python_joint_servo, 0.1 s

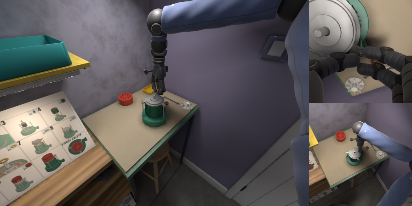R joints 124 29 -114 104 -77 27 151, 747 -130 162, 0 0 -100, 98 17 0, 0, tips 0 -12 159, 15 13 161, -15 5 157. Torso joints 526. Base. Head -8 36. Camera 143 -17 537, 79 -12 -60, -15 -99 0
arm.servo_j([2.164, 0.512, -1.987, 1.817, -1.351, 0.463, 2.642])
arm.gripper.move(0.000)
arm.move_thumb(0.000, -0.012, 0.159)
arm.move_index(0.015, 0.013, 0.161)
arm.move_middle(-0.015, 0.005, 0.157)
torso.move(0.526)
base.move(0.000, 0.000, 0.000)
head.move(-0.147, 0.633)

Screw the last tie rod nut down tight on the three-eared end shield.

arm.servo_j([2.201, 0.502, -2.034, 1.828, -1.307, 0.486, 2.342])
arm.gripper.move(0.006)
arm.move_thumb(0.000, -0.016, 0.159)
arm.move_index(0.015, 0.017, 0.161)
arm.move_middle(-0.015, 0.009, 0.157)
torso.move(0.525)
head.move(-0.145, 0.632)
